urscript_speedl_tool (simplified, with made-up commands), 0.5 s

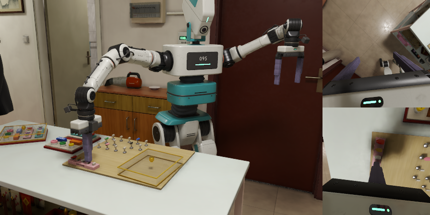R -292 491 1090, -1 100 -2, 48 2 88, 0. L 606 225 1392, 0 100 0, -90 0 -44, 128. Base. Camera 538, 0 25 97, 100 0 0

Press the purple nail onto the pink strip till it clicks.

right: speedl(in_tool([0.001, 0.000, -0.045, 0.00, 0.00, 0.00]), a=5)
right: rq_move(255)
left: speedl(in_tool([0.000, 0.000, 0.000, 0.00, 0.00, 0.00]), a=5)
left: rq_move(0)
set_base([0.000, 0.000, 0.000])
